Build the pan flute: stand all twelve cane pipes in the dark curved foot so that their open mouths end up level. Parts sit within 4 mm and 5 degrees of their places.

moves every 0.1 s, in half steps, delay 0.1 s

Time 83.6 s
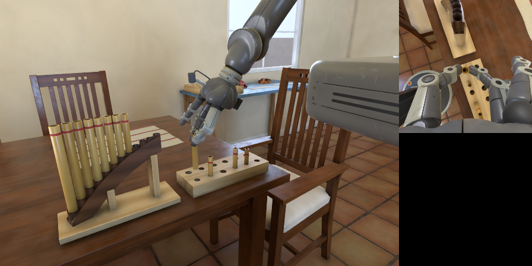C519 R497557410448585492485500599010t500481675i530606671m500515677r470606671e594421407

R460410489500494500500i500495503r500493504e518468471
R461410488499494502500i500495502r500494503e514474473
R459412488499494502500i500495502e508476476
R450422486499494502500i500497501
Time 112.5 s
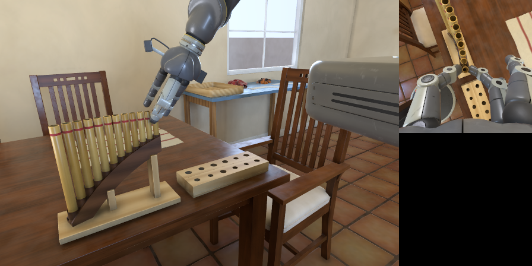C519 R473538402449585493487501599013t500480675i530595676m500516678r470594676e581412400

R506440499t500487500i500515492m500513500r500514493
R511424499t500479500i500517491m500521500r500517491e550476475
R525426497500500500500i500517490m500520500r500521488e562478472
R541436496t500488500i500514490r500514490e568482472
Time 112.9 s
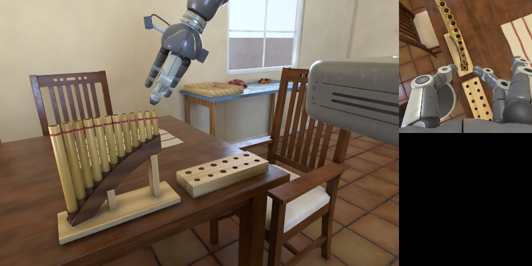C519 R476523402449585494488500599048t500463675i530611668m500534678r470611667e591407394

R544450496i500511491m500506500r500512491e562486475
R538462497i500510492r500509493e552492479
R530476498e541498486
R521484499e529500492
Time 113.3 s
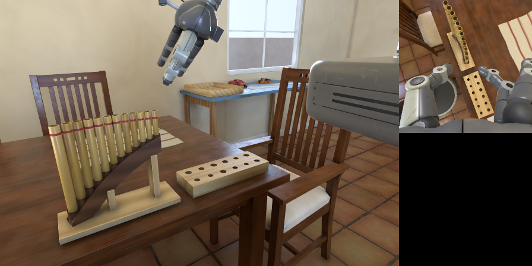C519 R484515401448585494488500599059t500458675i530623659m500540678r470624658e601404389

R516488500i500501499e519500495
R511492499e514500495
R506496499e508502499
Re502502501
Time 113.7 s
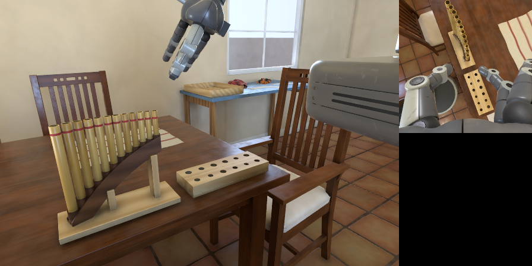C519 R487512401448585493488500599059t500458675i530623658m500540678r470625657e606404387

Ri500502498
hold
hold
Ri500503497
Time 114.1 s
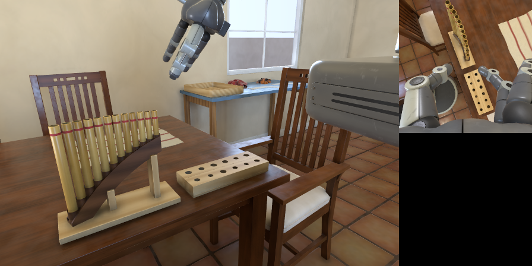C519 R487512401449585493488501599059t500458675i530623659m500540678r470625657e606404387

hold
hold
hold
hold
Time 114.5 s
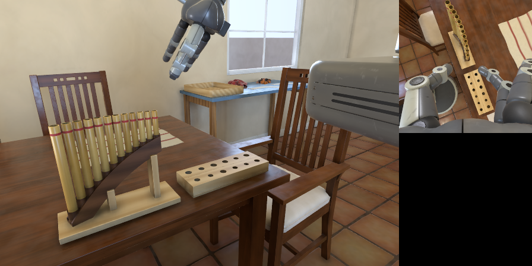C519 R487512401449585493488501599059t500458675i530623659m500540678r470625657e606404387

hold
hold
hold
hold
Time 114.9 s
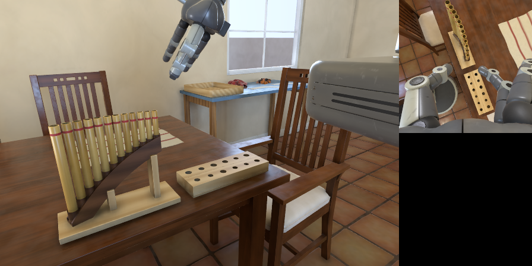C519 R487512401449585493488501599059t500458675i530623659m500540678r470625657e606404387

done
